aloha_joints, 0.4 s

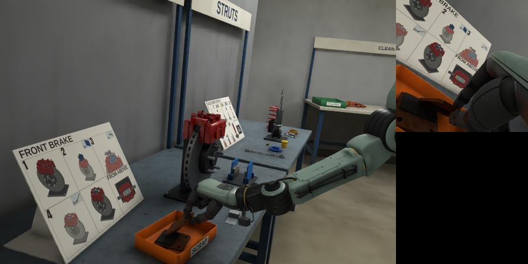R joints -56 14 49 -95 -38 111, 534 431 792, 55 15 -82, 79 22 57, 0, tips 21 40 149, 24 63 150, 8 54 76, -14 52 67. Torso joints 769. Base. Camera -88 1060 1241, 69 -69 -22, -69 -71 9
[-0.978, 0.246, 0.850, -1.658, -0.669, 1.938, 0.00, 0.021, 0.040, 0.149, 0.024, 0.063, 0.150, 0.008, 0.054, 0.076, -0.014, 0.052, 0.067, 0.769, 0.000, 0.000, 0.000]

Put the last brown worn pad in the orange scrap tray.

[-0.978, 0.246, 0.852, -1.656, -0.668, 1.936, 0.11, 0.021, 0.031, 0.148, 0.022, 0.076, 0.150, 0.008, 0.054, 0.082, -0.014, 0.051, 0.073, 0.769, 0.000, 0.000, 0.000]
